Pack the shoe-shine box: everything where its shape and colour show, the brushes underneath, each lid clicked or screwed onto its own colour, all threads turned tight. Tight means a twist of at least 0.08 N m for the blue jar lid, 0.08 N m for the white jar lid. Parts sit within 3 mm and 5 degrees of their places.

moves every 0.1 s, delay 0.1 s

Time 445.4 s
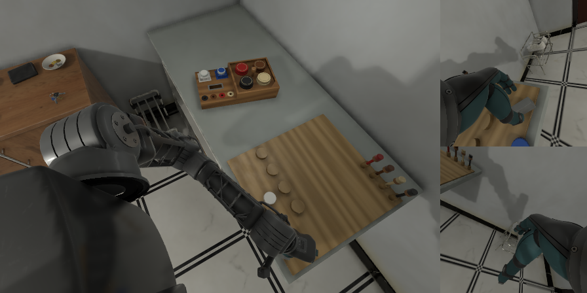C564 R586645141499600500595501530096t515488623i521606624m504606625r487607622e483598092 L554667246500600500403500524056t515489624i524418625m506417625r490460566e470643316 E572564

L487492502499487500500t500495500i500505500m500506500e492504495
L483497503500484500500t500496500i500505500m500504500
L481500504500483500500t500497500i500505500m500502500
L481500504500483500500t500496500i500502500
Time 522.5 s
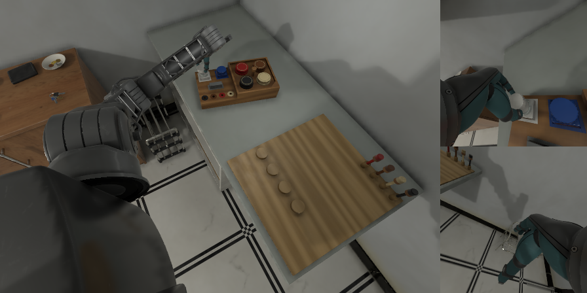C564 R586645141499600500595501530096t515488623i521606624m504606625r487607622e483598092 L480662431501600500568500427024t515481624i516428625m507455562r490457556e433619347 E572564

L509508500500500501500t503480496
L507506500
L503502500
hold
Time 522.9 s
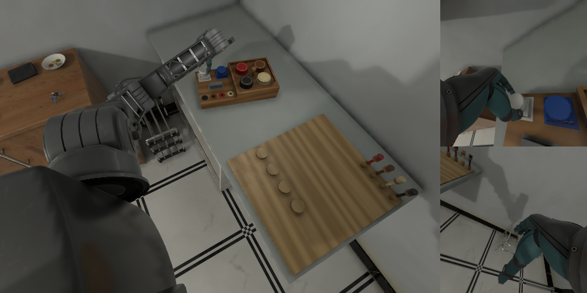C564 R587645141499600500595501530096t515488623i521606624m504606625r487607622e483598092 L483664431500600500569501427024t516481624i516428625m507455562r490457556e435619347 E572564

hold
hold
L500502500
L500504500t500480496
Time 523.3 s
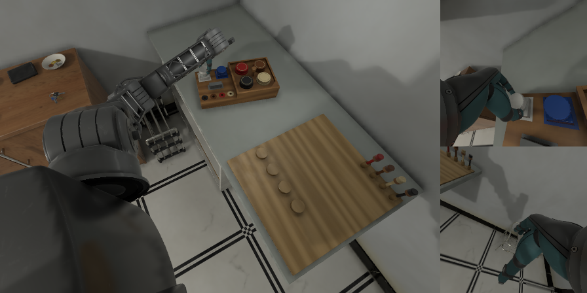C564 R586645141499600500595501530096t515488623i521606624m504606625r487607622e483598092 L483664431500600500568500427024t517481624i516428625m507455562r490457556e435619347 E572564

L500505500
L500505500
L500505500
L500505500
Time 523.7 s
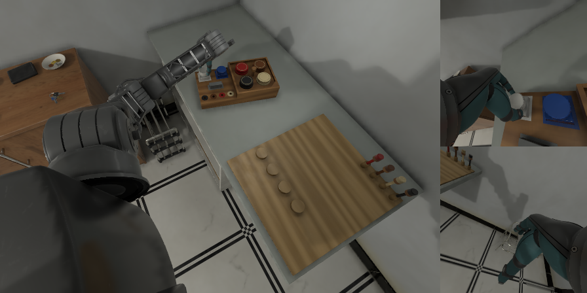C564 R586645141499600500595501530096t515488623i521606624m504606625r487607622e483598092 L483666431500600500568500427024t516481624i516428625m507455562r490457556e436619347 E572564

L500504500
L500505500
hold
L500499499
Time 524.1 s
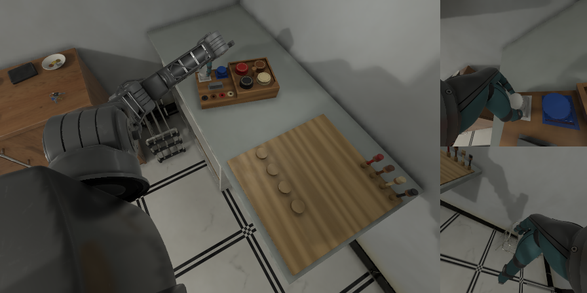C564 R586645141499600500595501530096t515488623i521606624m504606625r487607622e483598092 L483667431500600501568501427024t514481624i516429625m507455562r490457556e436620347 E572564

hold
hold
hold
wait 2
L500501500500504500500
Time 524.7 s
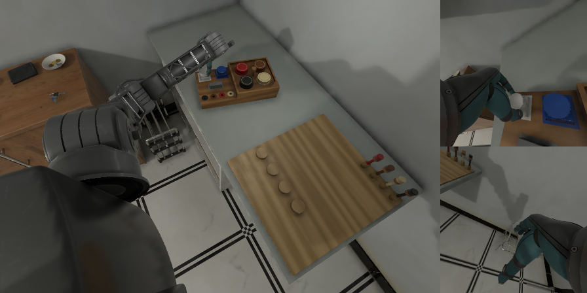C564 R586645141499600500595501530096t515488623i521606624m504606625r487607622e483598092 L483667431500600500568501427024t515481624i516428625m507455562r490457556e436620347 E572564

L500501500500513500500
L500501500500523500500
L500501501500534500500t503480496
L500501501500541500500
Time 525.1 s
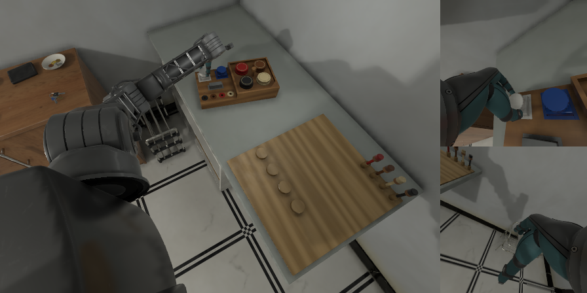C564 R586645141499600500595501530096t515488623i521606624m504606625r487607622e483598092 L483667431500600500554501416024t515481624i516428625m507455562r490457556e431619345 E572564

L500501500500543499500
L501500500500543499500
L501501500500544500500
L501501500500544500500
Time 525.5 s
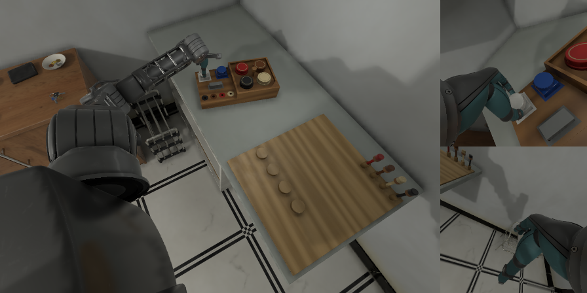C564 R586645141499600500595501530096t515488623i521606624m504606625r487607622e483598092 L483667431500600500496500400024t516481625i516429625m507455562r490457556e417616341 E572564

L500500500500543500500
L500500500500543499500
L501501500500543499500
L501501500500543500500
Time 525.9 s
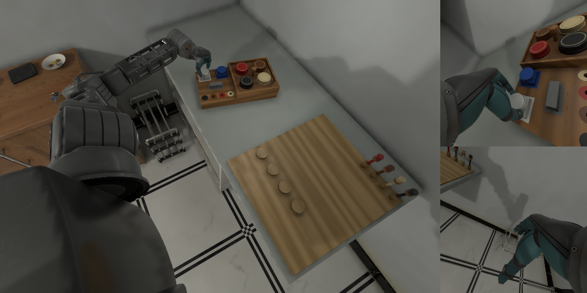C564 R586645141499600500595501530096t515488623i521606624m504606625r487607622e483598092 L483667431499600500437499423024t517481625i516429625m507455562r490457556e411608343 E572564

L501501500500544500500
L501501499500544500500t499479495
L502502499500544500500
L502502499500544500500
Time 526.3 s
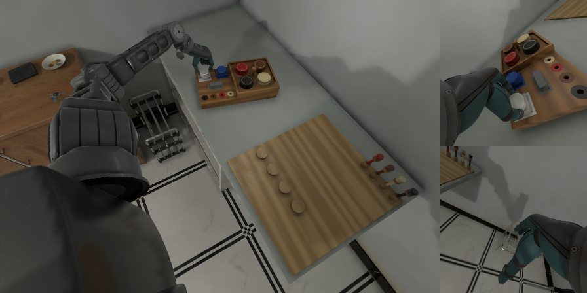C564 R586645141499600500595501530096t515488623i521606624m504606625r487607622e483598092 L483667431500600501402500483024t518481625i516429625m507455562r490457556e423605352 E572564

L495507496499544502500
L488509494498540504500
L491503496498532503500
L503495498499521500500t499483497
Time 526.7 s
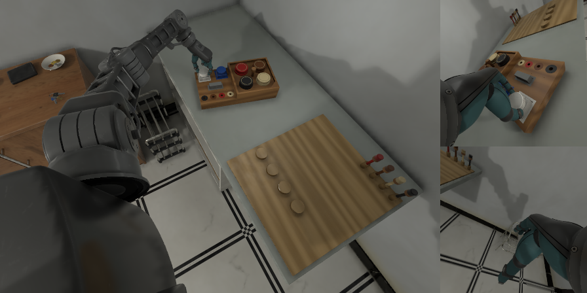C564 R587645141499600500595501530096t515488623i521606624m504606625r487607622e483598092 L482668431499600501407499536023t516479624i516427625m507455562r490457556e438601359 E572564

L507493499500511499500
Li502523494
L502498500t501480496i502520495
hold
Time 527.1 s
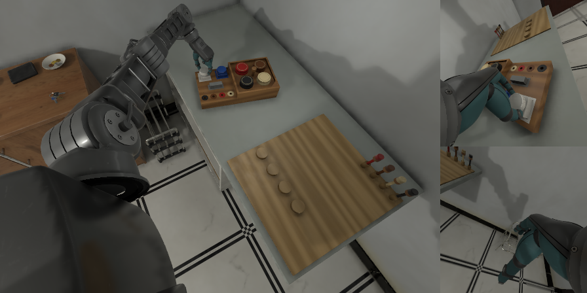C564 R586645141499600500595501530096t515488623i521606624m504606625r487607622e483598092 L483666431500600501415500553024t515481625i516429625m507455562r490457556e451596362 E572564

L501500500
Lt501489499i501510498m500500501r500500501
Lt500503500i500498500m500500502r500501502
Lt500505500i500495500m500500503
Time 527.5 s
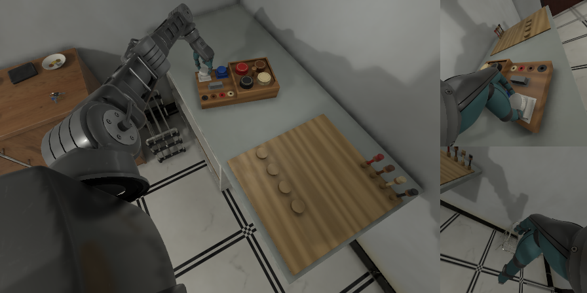C564 R586645141499600500595501530096t515488623i521606624m504606625r487607622e483598092 L483666431500600501415499553025t515482625i515429625m507455563r490457556e452596362 E572564

Li499496500r500501502
Lt501502500i498497500m500500502r500500502
Lt502501500m500501502r500500502
Lt502499500i499501500r500500502
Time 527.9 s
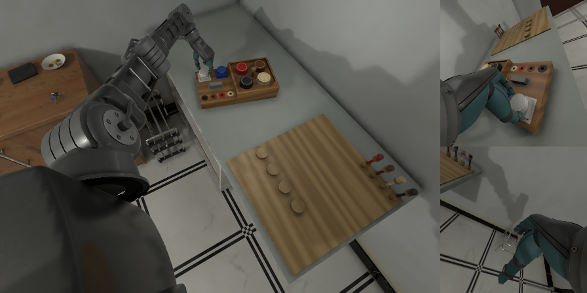C564 R586645141499600500595501530096t515488623i521606624m504606625r487607622e483598092 L484666431500600500415500553032t515486625i514424625m507455566r490458559e452596362 E572564

Lt502494500i501506500m500500502
Lt501486498i502513498r500500501
Lt500481497i502518497r500500501
Lt496482497i503517496m500500501
hold
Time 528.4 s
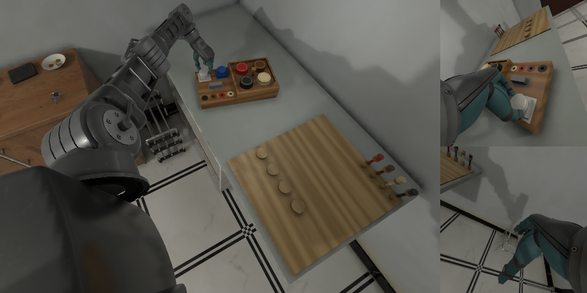C564 R586645141499600500595501530096t515488623i521606624m504606625r487607622e483598092 L484666431500600500415500553024t517481624i514430625m507455568r490458560e452596362 E572564

Lt495484497i504515496
Lt495483497i505516496
Lt495482497i506516495r500500501
Lt495481497i505517495
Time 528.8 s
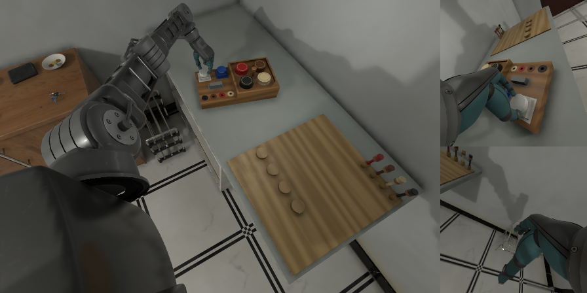C564 R586645141499600500595501530096t515488623i521606624m504606625r487607622e483598092 L484665431500600500415500553022t511480624i518431625m507456569r490458561e452596362 E572564

Lt497480498i504518495
Lt499480499i502518496
Lt501481499i499517496m500500501
Lt495502501i504500501
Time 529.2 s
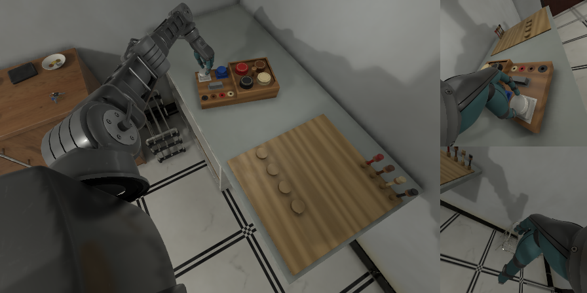C564 R586645141499600500595501530096t515488623i521606624m504606625r487607622e483598092 L484665431500600500415500553010t500471624i529437624m507456569r490458562e452596362 E572564

Lt494507501i504496501
Lt494509500i504494501
Lt499512500i501493500
Lt509511500i492491500
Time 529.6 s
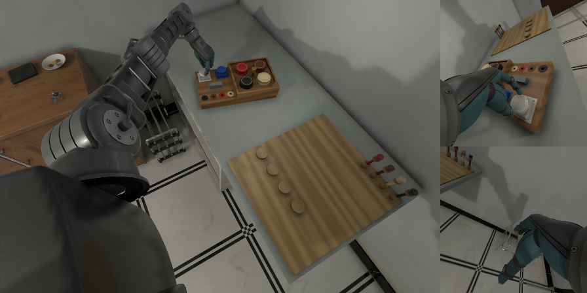C564 R586645141499600500595501530096t515488623i521606624m504606625r487607622e483598092 L484666431500600500415500553015t493474624i535434625m507456569r490458562e452596362 E572564

Lt518510500i483491499
Lt520508500i481493500
Lt514501500i487500500
Lt507491499i495509499
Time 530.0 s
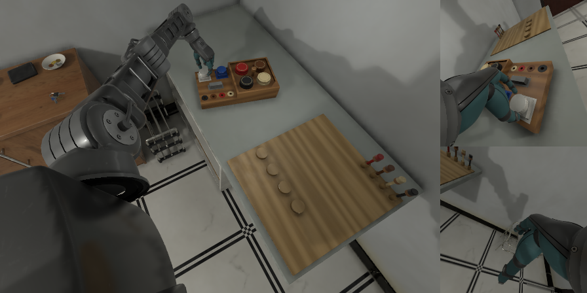C564 R586645141499600500595501530096t515488623i521606624m504606625r487607622e483598092 L484666431500600500415500553029t510484625i520425625m507456569r490458562e452596362 E572564

Lt503483497i501517497
Lt501481497i502518497
Lt497484497i503516497
Lt496484497i503515496
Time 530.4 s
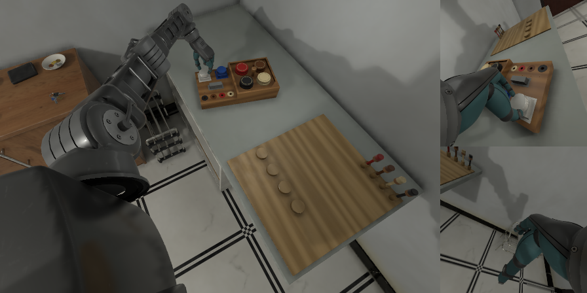C564 R586645141499600500595501530096t515488623i521606624m504606625r487607622e483598092 L484666431500600501415500553022t516480624i515431625m507456569r490458562e452596362 E572564

Lt495484497i505515496
Lt495483497i505515495
Lt496482498i506515496
Lt497482498i505516495
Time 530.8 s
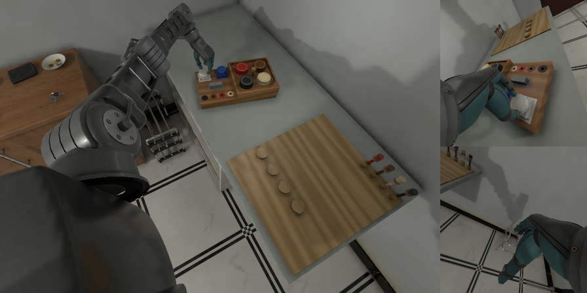C564 R586645141499600500595501530096t515488623i521606624m504606625r487607622e483598092 L484665431500600500415500553019t509478624i519433625m507456569r490458562e452596362 E572564

Lt498484499i503514497
Lt500485499i501515496
hold
Lt494507501i506497501
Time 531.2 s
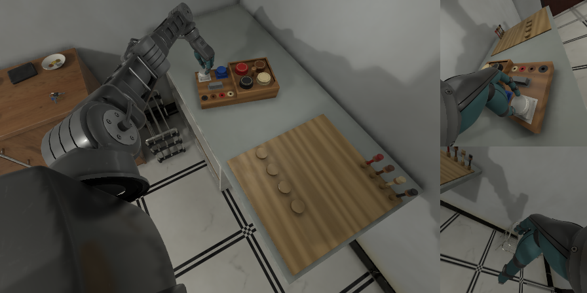C564 R586645141499600500595501530096t515488623i521606624m504606625r487607622e483598092 L484665431500600500415500553005t500467624i529439624m507456569r490458562e451596362 E572564

Lt493511500i505493501
Lt495513501i504492501
Lt504513500i497489500
Lt515511500i487488500
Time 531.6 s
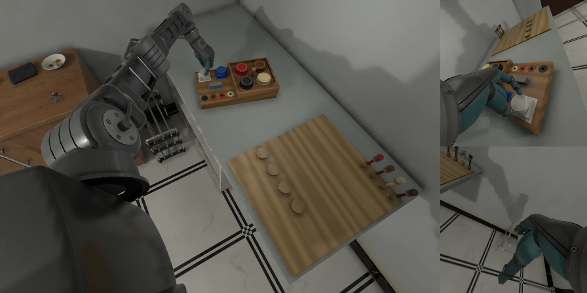C564 R586645141499600500595501530096t515488623i521606624m504606625r487607622e483598092 L484665431500600500415500553013t493474624i534437625m507456569r490458562e452596362 E572564

Lt521509500i481489501
Lt518505499i485494501
Lt510496499i492504500
Lt504486498i500514498
